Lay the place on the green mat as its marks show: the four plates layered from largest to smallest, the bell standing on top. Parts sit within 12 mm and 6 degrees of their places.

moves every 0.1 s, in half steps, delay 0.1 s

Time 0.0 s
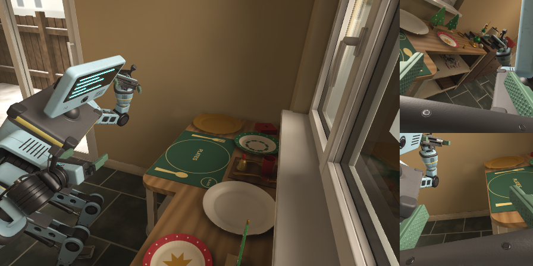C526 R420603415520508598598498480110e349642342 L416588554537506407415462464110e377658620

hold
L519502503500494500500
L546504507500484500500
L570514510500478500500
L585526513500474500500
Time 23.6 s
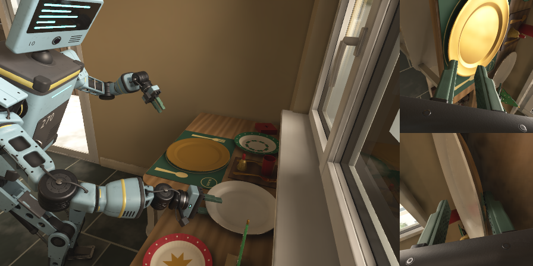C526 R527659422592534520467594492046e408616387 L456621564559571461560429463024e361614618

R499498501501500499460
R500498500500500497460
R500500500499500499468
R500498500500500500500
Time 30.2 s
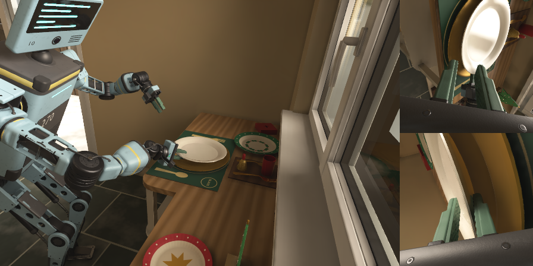C526 R490656507567543561468590471020e418612408 L456621564559571461560429463024e361614618

R500498503488500513507
R499498501481500521500
R500498500478500524504
R500496500477500525500
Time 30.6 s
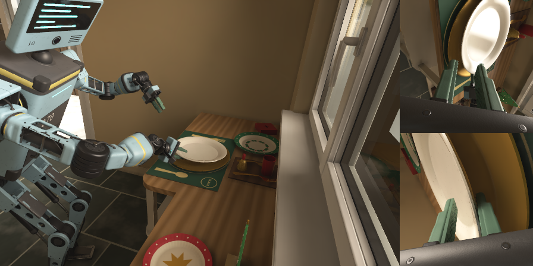C526 R490656507561557555458582461032e422603411 L456621564559571461560429463024e361614618

R494498495481500521500
R487496488488500513500
R479500481493500507500
R476496475
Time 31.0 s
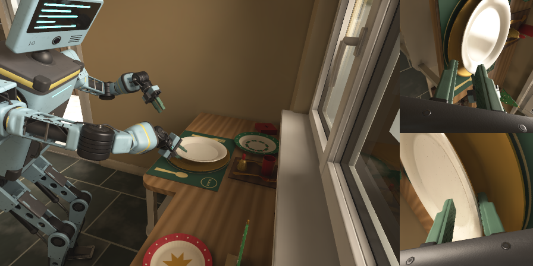C526 R488656506553570548449571452031e427591415 L457621564559571461560429463024e361614618

R474492476499500501500
R474484476
R475466474
R477446468e497460456
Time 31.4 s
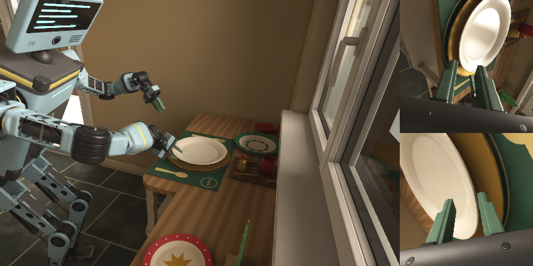C526 R483653500552571547448570452031e426589408 L456621564559571461560429463024e361614618

R481434455500502500500e494450448
R480436436500504500500
R480442419500506500500
R481444414500506500500
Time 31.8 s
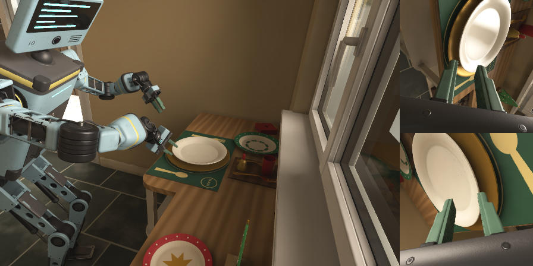C526 R478639489554571546447571453031e424580396 L456621564559571461560429463024e361614618

R481450412499506501500
R479458410499506501500
R479466405500506500500e449472423
R479474402501506501500
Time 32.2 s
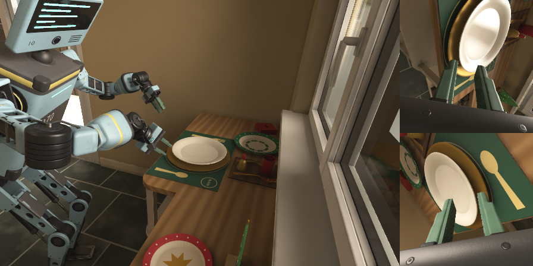C526 R473628466556571543444571456031e413572373 L456621564559571461560429463024e361614618

R479482402500506500500
R478488400500504500500
R479488399500504500500
R479488399500506500500
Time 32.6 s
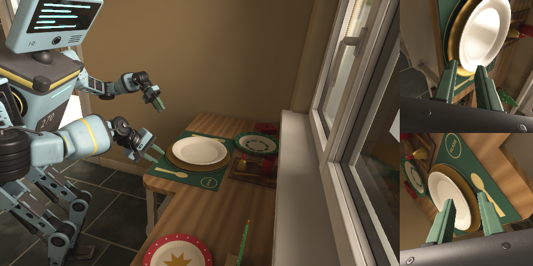C526 R469624446558571541443571458031e401570361 L456621564559571461560429463024e361614618

R479490402500506500500e421494449
R481490409500504500500
R484492426500504500500
R488494445
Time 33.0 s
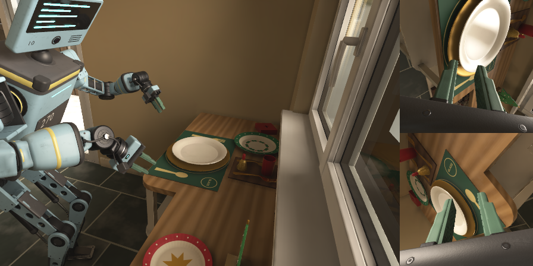C526 R465622425559571539442571460031e383570348 L456621564559571461560429463024e361614618

R493496469499502501500
hold
R501500499
hold
hold
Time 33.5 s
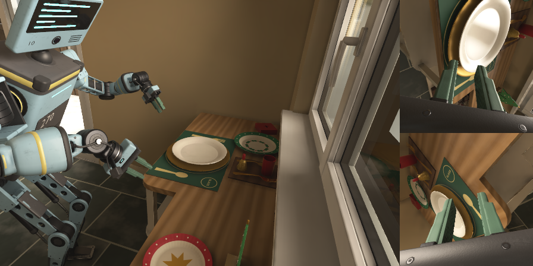C526 R463621420559571538441570461031e376570345 L456621564559571461560429463024e361614618

hold
hold
R500502500
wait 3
B501501498
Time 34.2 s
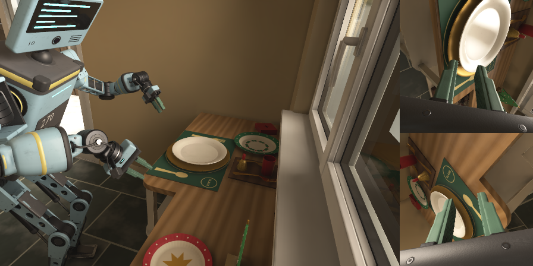C526 R463622420559571538441570461031e376570345 L456621564559571461560429463024e361614618

B505505491
B511511480
B517517470
B523521462
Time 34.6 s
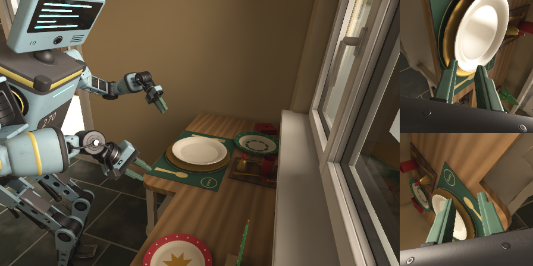C526 R463621417561571535439570463031e374570346 L462620562558571459558429460024e367614619

B527525454
B531528448
B534531442
B535532439
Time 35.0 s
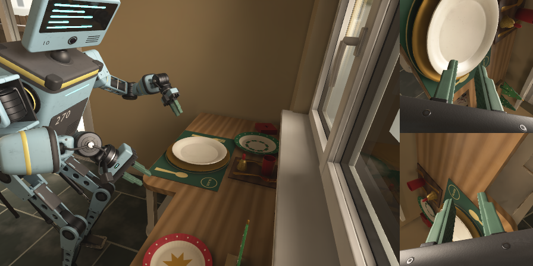C526 R464621408566571524434570474031e364570354 L488621551550571450551429451024e407614624

R503502500 B536533438
B536532439
B535531441
B533530444
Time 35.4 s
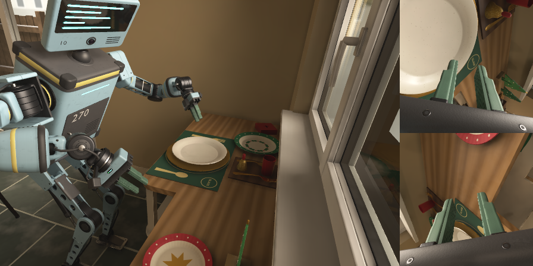C526 R464622399569571513430570486031e356570361 L511621536541571442542429443024e437614622

B529527450
B525523457
B520519465
B515514474
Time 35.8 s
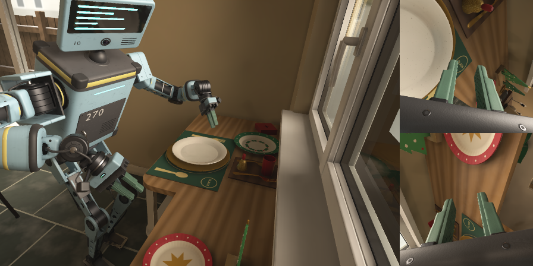C526 R462622392570571502429570496031e349570371 L529621520532571437533429438024e471614615

B509509484
B503503494
hold
hold
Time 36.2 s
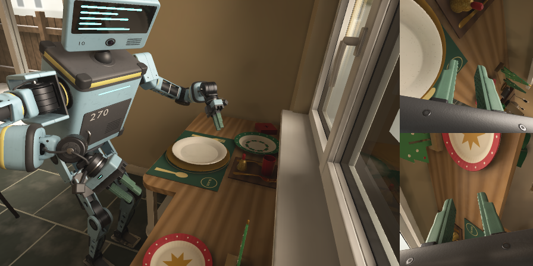C526 R461622389570571500429570499031e347570374 L533621515529571435530429436024e482614612

hold
hold
L508510518499496499503
L514518540496490496505
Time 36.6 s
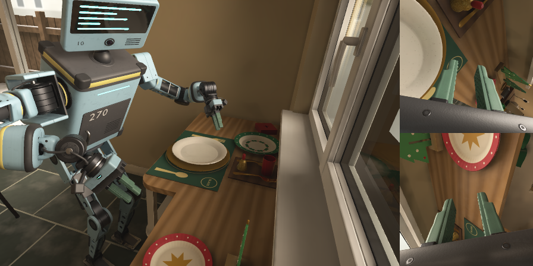C526 R461622389570571500429570499031e347570374 L533622517530570436531429437025e480614613

L522528561493486493500
L527536577491482492500
L532540586491480492500
L533538588491478492503
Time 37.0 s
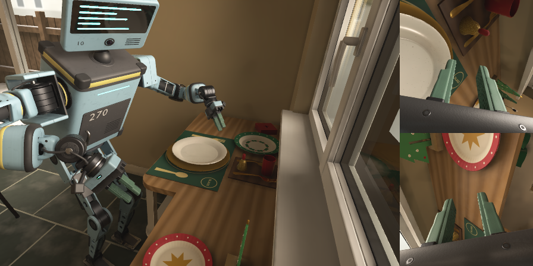C526 R461622389570571500429570499031e347570374 L538628530541565436534424445029e471612623

L533542588491478492500
L535544589491478492500
L533542591491478492500
L533542591491478492500
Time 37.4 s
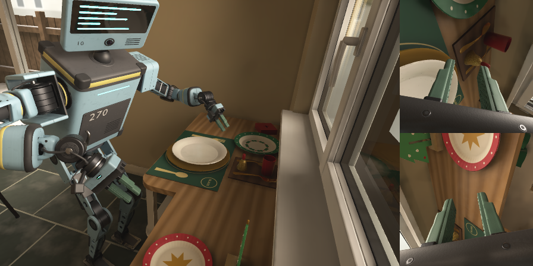C526 R461622389570571500429570499031e347570374 L546637550555557439537418456032e456616630

L533542591490478491500
L533542591490478491500
L532538586491478492500
L529534578493480493500
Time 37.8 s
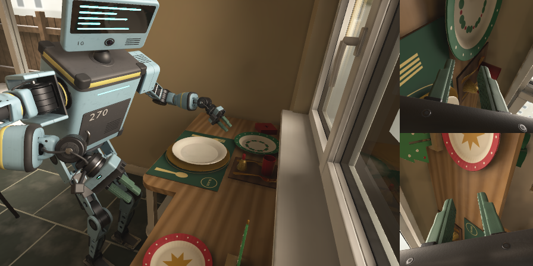C526 R461622389570571500429570499031e347570374 L553646571568549446538413469032e445622630

L522528559494486495500
L514518540496490496500
L508508521
hold
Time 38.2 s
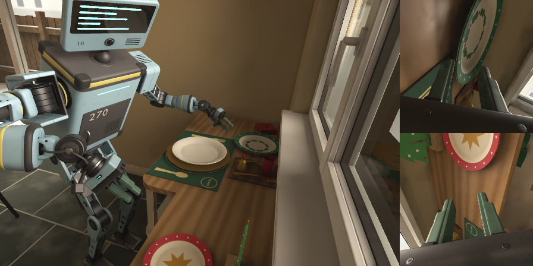C526 R461622389570571500429570499031e347570374 L557651583575544451537410476032e441625628

hold
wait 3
L499500499
hold
hold
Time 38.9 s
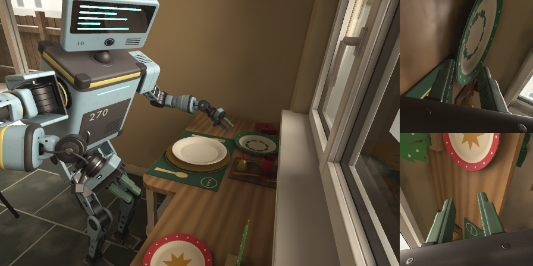C526 R461622389570571500429570499031e347570374 L557651583575544451537410476032e441625628

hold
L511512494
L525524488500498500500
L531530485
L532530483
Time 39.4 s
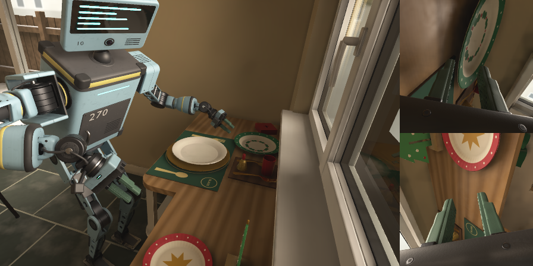C526 R461622389570571500429570499031e347570374 L559654581575544451537410476032e443627627

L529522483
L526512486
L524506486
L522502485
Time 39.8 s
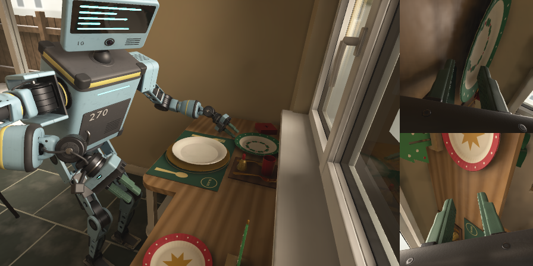C526 R461622389570571500429570499031e347570374 L566659578575544451537410477032e449629622

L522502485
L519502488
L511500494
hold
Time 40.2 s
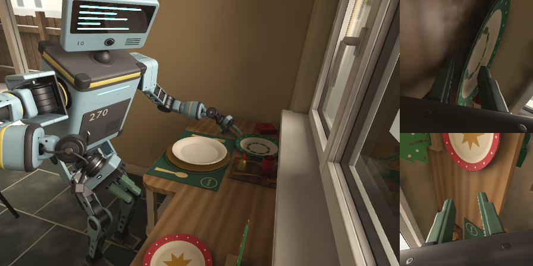C526 R461622389570571500429570499031e347570374 L571659574575544451537410477032e455630619

hold
hold
hold
L488498508
L474498517500500500503
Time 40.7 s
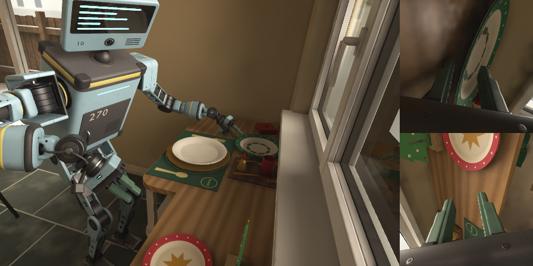C526 R461622389570571500429570499031e347570374 L570659575575544451537410476032e454629620

L465494520
L461488516499500499505
L461474504496500496500
L464464492495500493500
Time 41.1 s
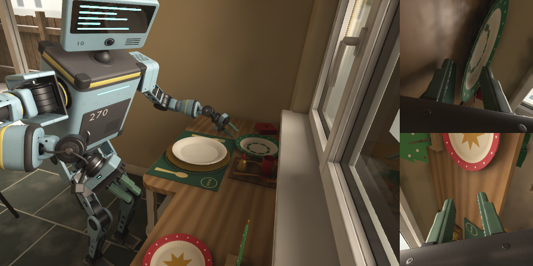C526 R461622389570571500429570499031e347570374 L563657578576543451537410477038e447629623

L470466488495500493500
L478476491497500494500
L491488495
L499498499500500500503
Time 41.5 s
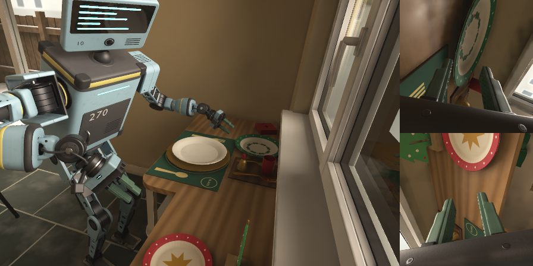C526 R461622389570571500429570499031e347570374 L557651576578538450532408480038e440629625

hold
hold
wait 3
B499500500
B496504500
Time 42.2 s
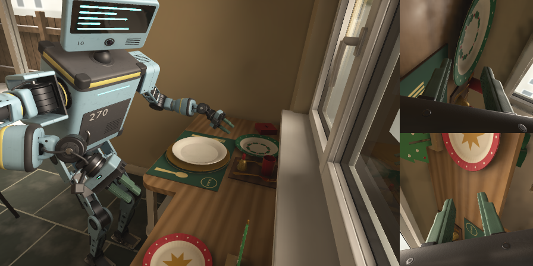C526 R461622389570571500429570499031e347570374 L557651576578539450533408479041e440629625

B490511500
B483519500
L499500504 B476525500
B472529499
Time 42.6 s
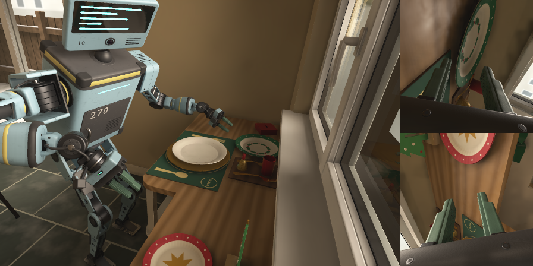C526 R459622397570571500429570499031e346570380 L555651584578539451533408479041e439629631

B471531499
B472530500
B475527500
B480523499
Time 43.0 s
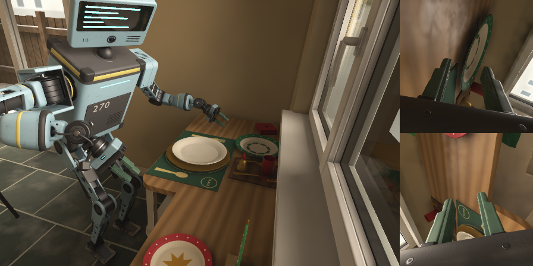C526 R454622415570571499429570499031e341570398 L551651602578539450533408480041e434629649

B485516499
B492509500
hold
L501500496500500500500
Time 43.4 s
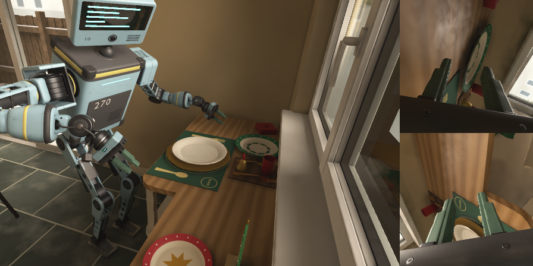C526 R452621424570571499429570499031e339570408 L549651610578538450533408480041e432629659

hold
hold
hold
hold
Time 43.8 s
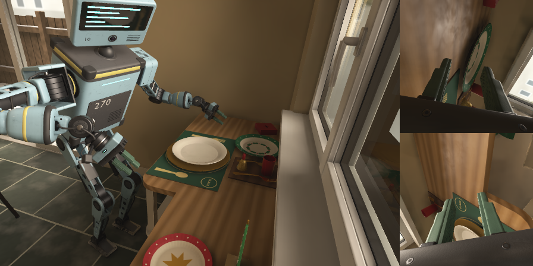C526 R452622423570571499429570499031e339570408 L549651609578538450533408480041e433629658

hold
L513500477501506501496
L529502454503514503494
L541502437504520504500
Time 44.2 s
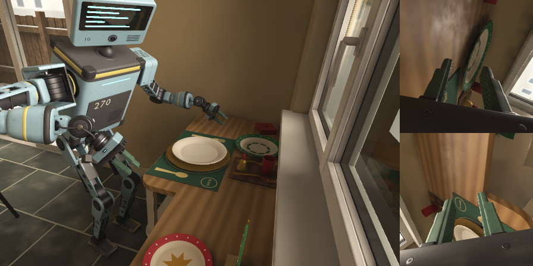C526 R452622423570571499429570499031e339570408 L551651606576539448532408478035e434629658

L544502429504522504500
L542502430504522504500
L537502439502518504500
L529500454502514504500
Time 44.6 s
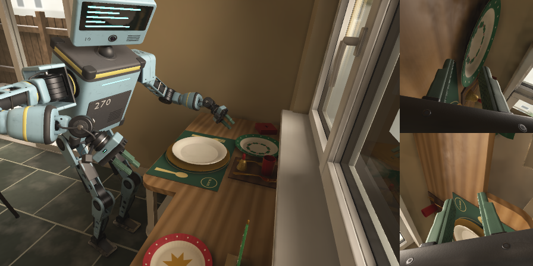C526 R452622423570571499429570499031e339570408 L561651591565543437531410470035e451627653

L519502468501510501500
L508500486
L501500496
L500500500
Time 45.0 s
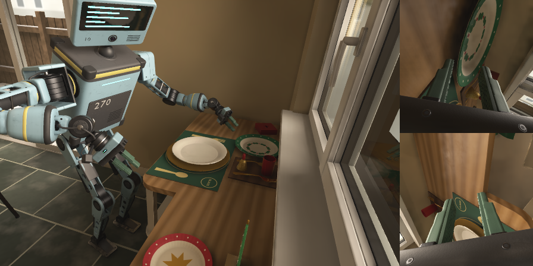C526 R452622423570571499429570499031e339570408 L564651585561544434530410468035e458627648

hold
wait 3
L501502501
hold
hold
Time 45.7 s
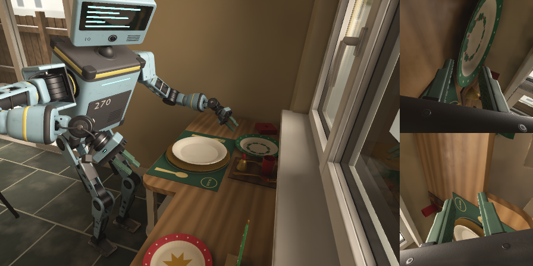C526 R452622423570571499429570499031e339570408 L565652585561544434530410468035e458627647

hold
L509510490
L519522479
L524530474
L526530472
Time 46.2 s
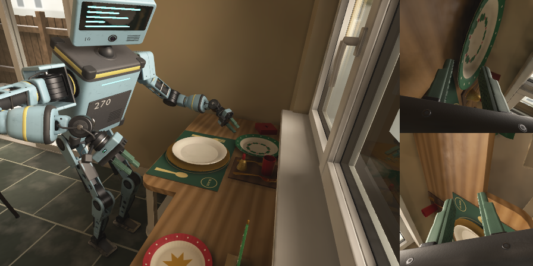C526 R452622423570571499429570499031e339570408 L567654583561544434530410468035e460628644

L524520474
L522512476
L520506478
L519502479
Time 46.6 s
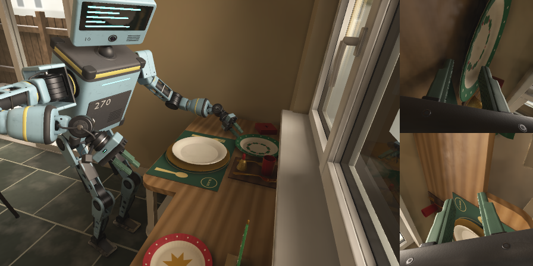C526 R452622423570571499429570499031e339570408 L572659577561544434530410468035e465630637

L518500481
L513500482
L508500491
L503500497
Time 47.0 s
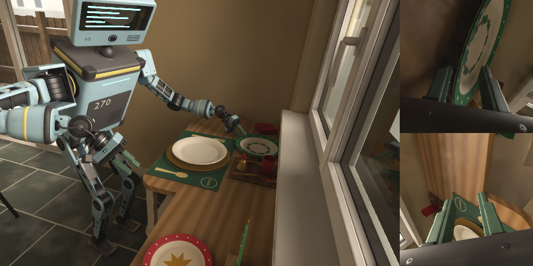C526 R452622423570571499429570499031e339570408 L576659572561544434530410468035e469630632

hold
hold
L500500500500500500465
hold
hold
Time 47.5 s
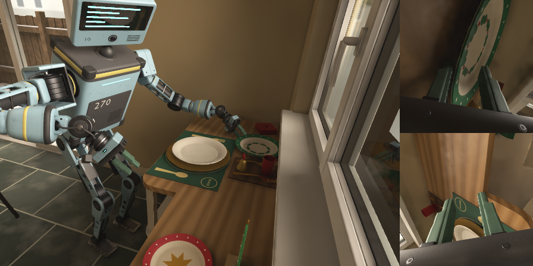C526 R452622423570571499429570499031e339570408 L576659572561544434530410468028e469630631

hold
hold
hold
hold
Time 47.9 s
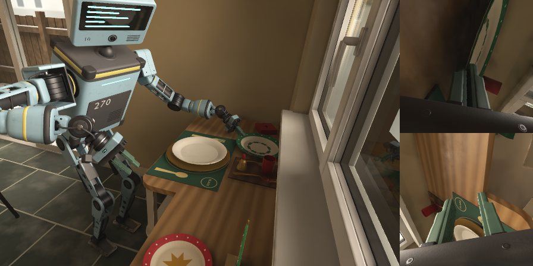C526 R452622423570571499429570499031e339570408 L576659572561543433529410469002e469630631

hold
L499496501499500499500
L496484502493500493500
L485470505490500491500
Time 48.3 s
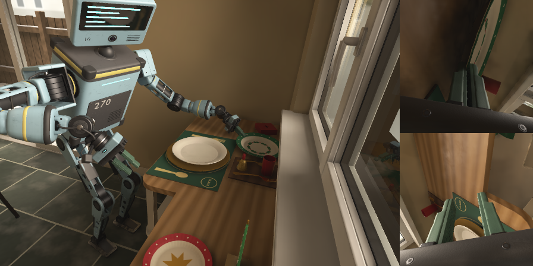C526 R452622423570571499429570499031e339570408 L576658572562540433528409471002e468631631

L469460510488500489500
L450444519491500492500e454506550
L427444523497502497500e445492569
L414446519500504500500e444482576
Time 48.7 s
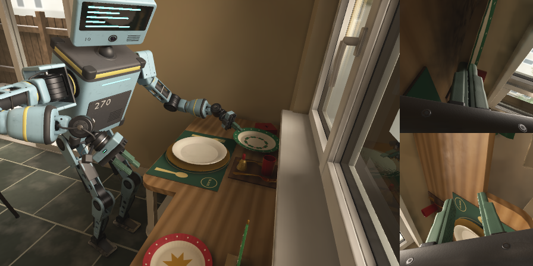C526 R453622423570571499429570499031e339570408 L569649574565530430521405478000e461633638

L408452511500508500500
L403464493500514500500
L400474476500520500500
L399488462499526501500
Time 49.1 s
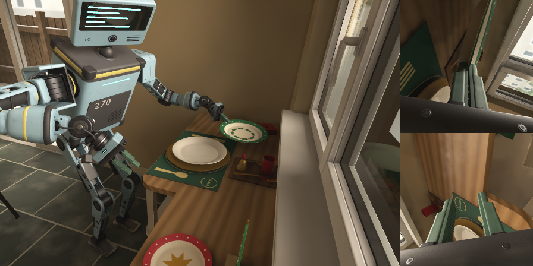C526 R452622423570571499429570499031e339570408 L547638576559530425519405476000e446629654

L400498455499530501500
L403502452499530499500
L407500453499530499500
L419500461499528501500
